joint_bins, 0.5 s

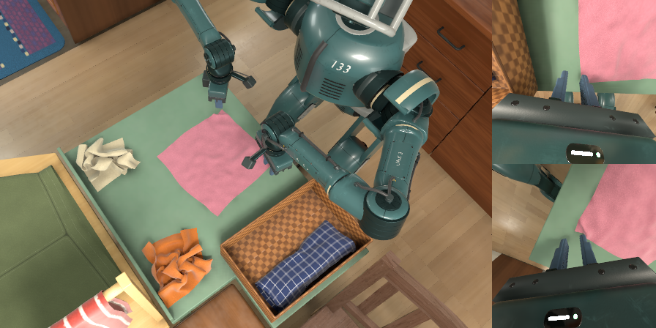R joints 103 51 -105 136 -87 81 -52, 308 -165 51, 0 0 -100, 70 72 0, 23. L joints 108 33 -106 126 99 -76 79, 326 88 66, -1 0 -100, -19 -98 0, 24. Torso joints 247. Base. Camera 734 437 1212, -28 -31 -91, -79 61 4

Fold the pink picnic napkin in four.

131 125 123 127 128 125 127 53 122 129 133 128 125 125 58 56 129 128 128 128
